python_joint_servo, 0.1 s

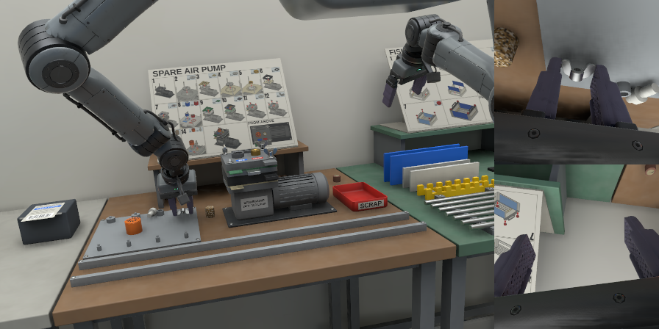R joints -19 2 5 138 -2 -82 -15, 416 -288 1135, 60 -8 -79, -17 96 -23, 94. L joints 7 61 -54 98 -11 -32 77, 413 361 891, 50 -3 -87, 6 100 -1, 33. Torso joints 642. Base. Camera -669 340 1268, 96 -15 -24, -17 -98 -9
right.servo_j([-0.330, 0.033, 0.084, 2.401, -0.042, -1.423, -0.259])
right.gripper.move(0.094)
left.servo_j([0.127, 1.063, -0.951, 1.704, -0.197, -0.565, 1.347])
left.gripper.move(0.033)
torso.move(0.642)
base.move(0.000, 0.000, 0.000)

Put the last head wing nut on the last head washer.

right.servo_j([-0.329, 0.031, 0.085, 2.400, -0.042, -1.423, -0.260])
left.servo_j([0.231, 1.066, -0.922, 1.719, -0.516, -0.607, 1.523])
left.gripper.move(0.025)
